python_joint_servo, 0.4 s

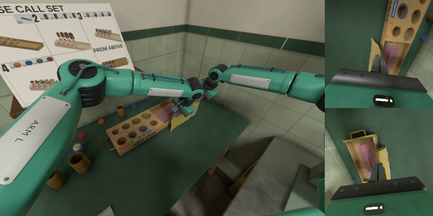R joints 103 50 -110 89 96 -60 -84, 709 -310 970, 30 19 -94, -80 -48 -35, 2. L joints 103 -12 -111 70 91 -80 23, 613 -158 956, 29 19 -94, 80 49 34, 2. Torso joints 615. Base. Head -8 40. Camera 140 -15 1416, 76 -10 -65, -14 -99 0
right.servo_j([1.790, 0.879, -1.912, 1.547, 1.682, -1.041, -1.472])
right.gripper.move(0.002)
left.servo_j([1.800, -0.211, -1.935, 1.227, 1.596, -1.404, 0.399])
left.gripper.move(0.002)
torso.move(0.615)
base.move(0.000, 0.000, 0.000)
head.move(-0.139, 0.698)

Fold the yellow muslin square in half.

right.servo_j([1.769, 0.905, -1.920, 1.578, 1.656, -1.025, -1.461])
right.gripper.move(0.000)
left.servo_j([1.771, -0.224, -1.943, 1.235, 1.580, -1.392, 0.428])
